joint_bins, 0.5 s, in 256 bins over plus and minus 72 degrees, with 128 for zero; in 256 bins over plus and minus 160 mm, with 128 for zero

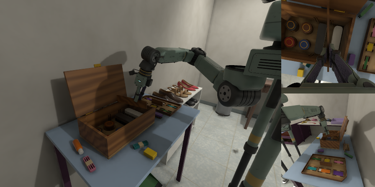R joints 46 107 -77 124 -84 85 68, 649 137 168, 26 5 -96, 20 -98 0, 5. Torso joints 616. Base. Camera 218 647 456, 58 -73 -36, -77 -63 3

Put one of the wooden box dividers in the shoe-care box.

126 126 120 132 120 124 139 1 128 128 128 128
